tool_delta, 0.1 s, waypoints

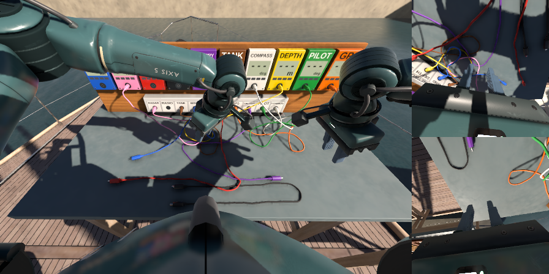R 319 295 234, 34 94 2, -5 0 100, 31. L -7 320 322, -24 94 23, -65 2 -76, 31. Base. Head 0 46. Camera 439, 0 72 70, 100 0 0

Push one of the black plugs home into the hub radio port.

R500500500500501500500 L533591498486503461500 B500501500 E497498
